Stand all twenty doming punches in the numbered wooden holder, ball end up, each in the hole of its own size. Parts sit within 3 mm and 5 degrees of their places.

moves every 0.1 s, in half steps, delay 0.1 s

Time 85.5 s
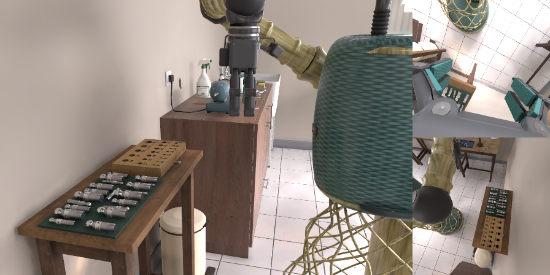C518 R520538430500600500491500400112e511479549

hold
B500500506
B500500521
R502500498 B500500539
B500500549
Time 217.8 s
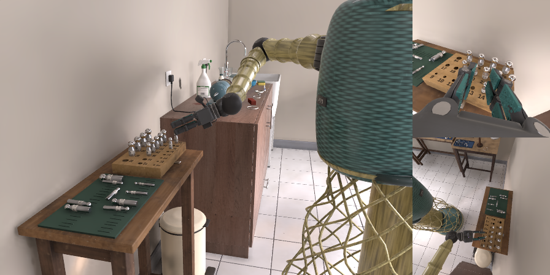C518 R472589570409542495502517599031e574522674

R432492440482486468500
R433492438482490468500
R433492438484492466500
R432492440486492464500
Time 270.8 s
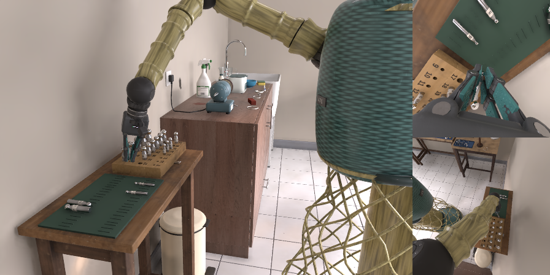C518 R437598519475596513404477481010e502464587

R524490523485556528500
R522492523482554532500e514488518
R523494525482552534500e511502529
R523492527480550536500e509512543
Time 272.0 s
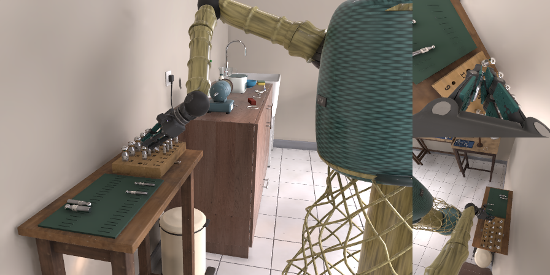C518 R452593536423561518481450584010e508477613

R525500529464516552500
R525500527464512554500
R527502529461508556500
R527508529466502554500
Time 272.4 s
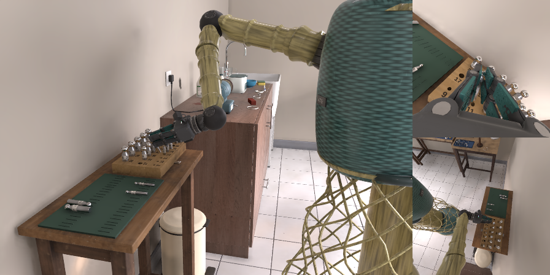C518 R457592542407534516507475596010e510496625

R523520527475500543500
R520530522482500532500
R513522512492500517500
hold
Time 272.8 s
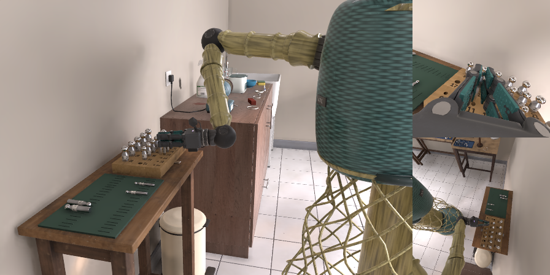C518 R462595548401506513513500599010e512512631

R500502500500500500500
hold
R500500500
R500500498
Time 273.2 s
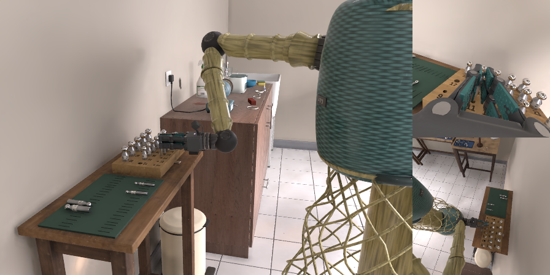C518 R462596549401503513513501599010e512514631

hold
hold
R502498498
hold
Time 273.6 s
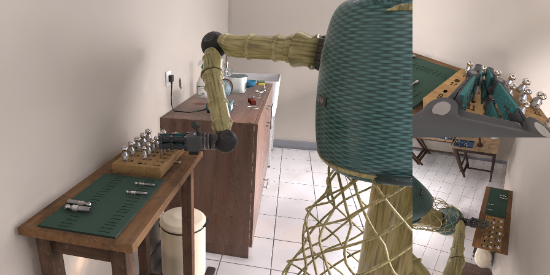C518 R462596549401503513513501599010e512514630

hold
hold
R498506500
R498514500
R500512500
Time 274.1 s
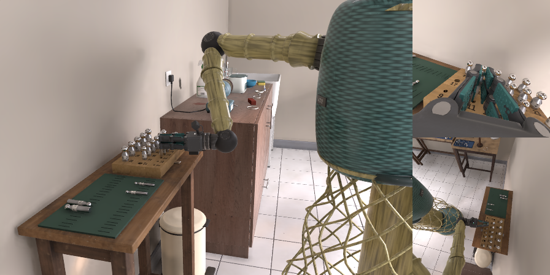C518 R462597549401503513513501599010e511514630

R500506500
R500502500
hold
hold
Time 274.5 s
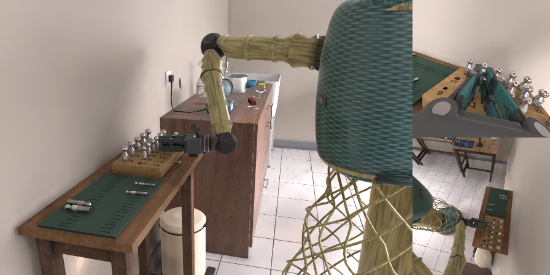C518 R462599549401503513513501599010e511516630

R500514498
R500528498
R500532500
R502526500e491514489
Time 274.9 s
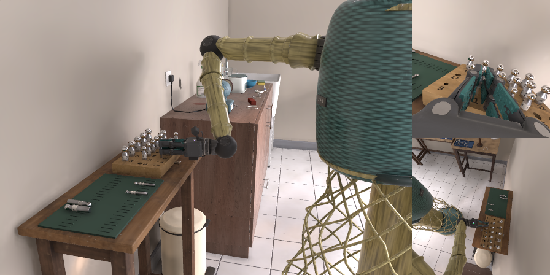C518 R462603549401503513513501599010e510518629

R502514498
hold
R500500500
R500500498
R500500498500500500511
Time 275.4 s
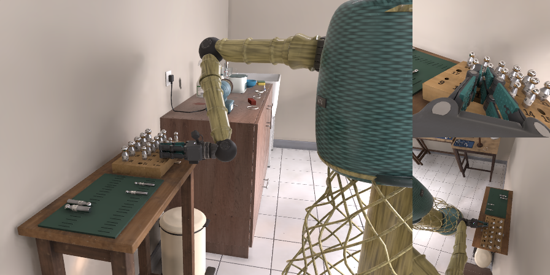C518 R462605549401503513513501599010e509520627

hold
hold
hold
R504498500
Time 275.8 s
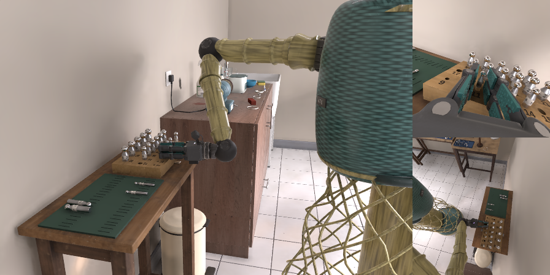C518 R462605549401503513513501599021e509520627

R518490500
R533480494500500498500
R537472474499502488500
R526470453500504480500
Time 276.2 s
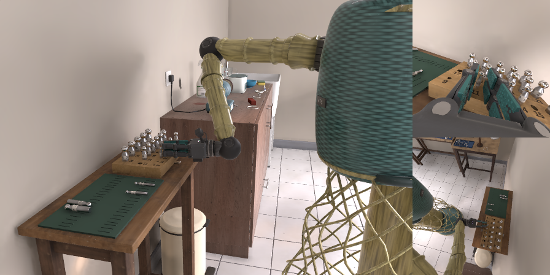C518 R467603548401505513513501599021e510519628

R491480439499508472500
R459496433498508466500
R444502431498508462500
R444502431498508462500
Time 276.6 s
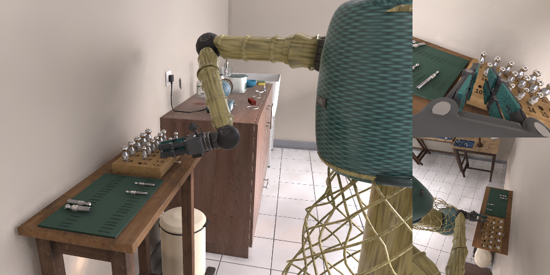C518 R463600535405527518518498598021e506515623

R444500429496508461500
R444500431496508461500
R444502431496506461500
R444504429496506461500
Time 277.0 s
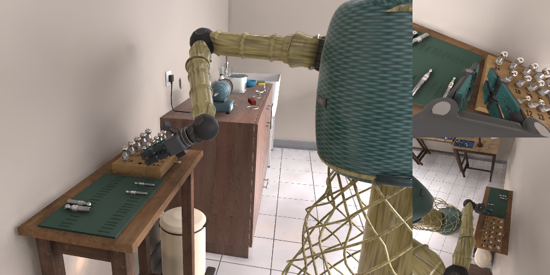C518 R451601520418553523523493597021e500511612

R444502431496506461500
R442500431496506461500
R443502433496506461500
R443502433496506461500
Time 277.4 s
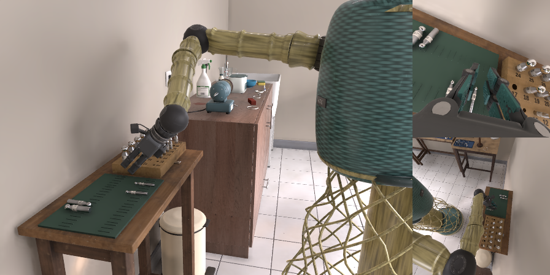C518 R439601504438575525525488596021e494508598

R443502433496506463500
R443504433496506463500
R444504431496506463500
R443504435496508463500
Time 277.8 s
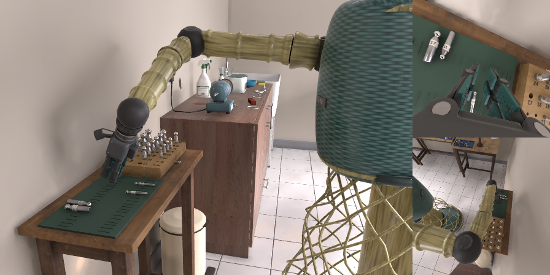C518 R426603490464590526525482595021e488509582

R443504435496508463500
R443506435496506465500
R445506435495504469500
R447506437497504473500
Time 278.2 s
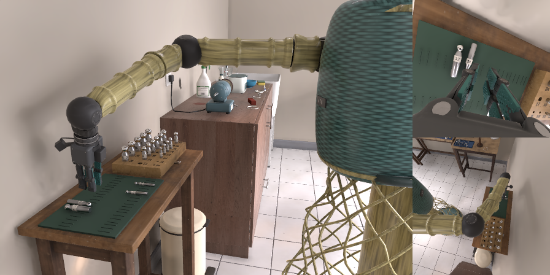C518 R414604475492597525525478594021e484517560

R452510444498504480500
R459516451499502490500
R471514469500500498500
R488506484
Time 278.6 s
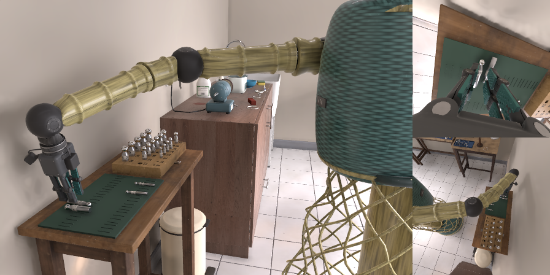C518 R404607463507597523523476594021e485526534

hold
R500498502500500502500
R500500502
R500506502
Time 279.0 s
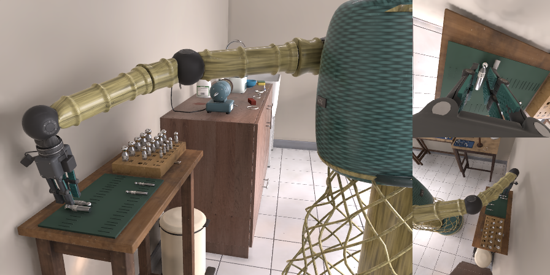C518 R404607463507597523523476594021e486527530

R499514508
R496522514
R496528518500502500500
R498528514
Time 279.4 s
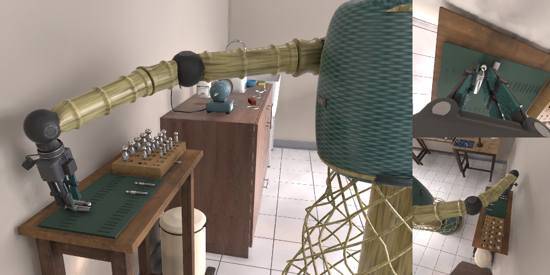C518 R403611465507597523524476594021e486528530

R501524508
R502516504
R502510502
R500506502
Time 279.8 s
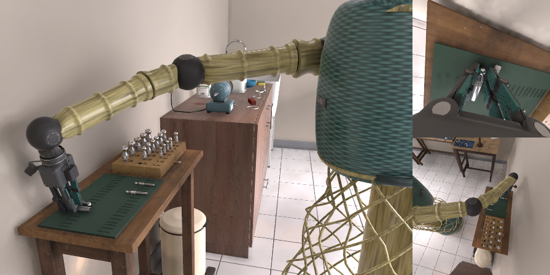C518 R403615466507597523524476594021e486531531

hold
hold
hold
R500500500500500500479
hold
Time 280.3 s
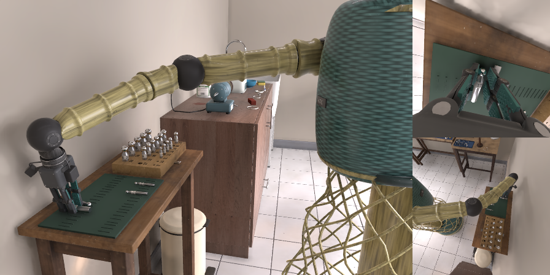C518 R403616466507597523524476594021e486532531

hold
hold
R500490498
R500470496502500502500
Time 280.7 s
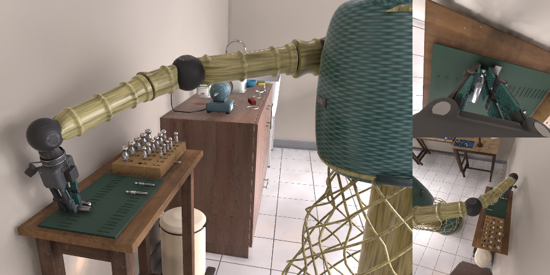C518 R403616466507597523524476594016e486532531

R504448498501498508500
R513434514502496518500
R522438533503496527500
R529452546502494532500e497438614
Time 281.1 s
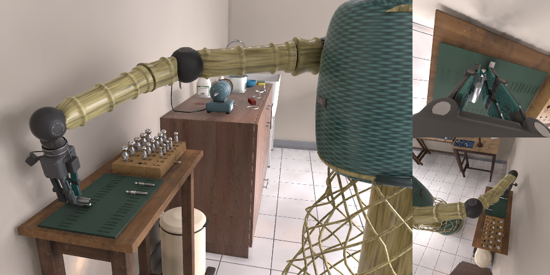C518 R404607467499597525525476594016e484524539

R532470552504494535500e504450609
R532478554504494535500
R534482554504494535500
R536482556504494535500
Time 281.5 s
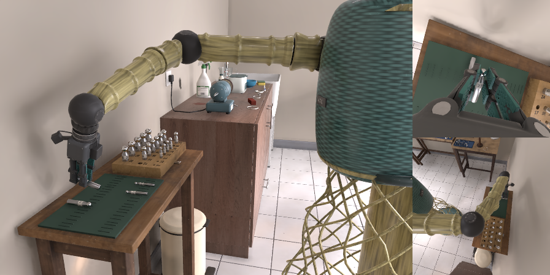C518 R410599478472592526526481595016e485511562

R536486558504494535500
R534488556504494535500
R534490554504494535500
R534490554504494535500
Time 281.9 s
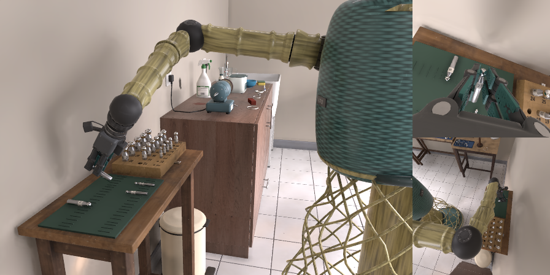C518 R418596491446580526526486596016e488503579

R536490556504492537500e519496563
R536492558504492537500e519500561
R534494554502494536500
R532494552504494537500
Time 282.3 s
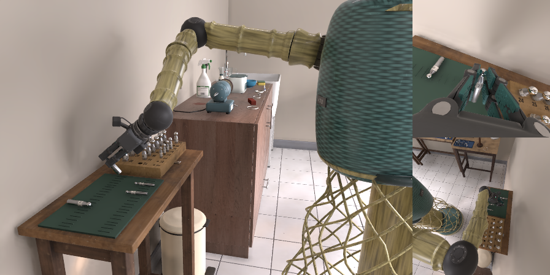C518 R425593503425562524524491597016e492501592

R534494554504494537500
R536494556504492537500
R536496558504492537500
R536500556504492539500
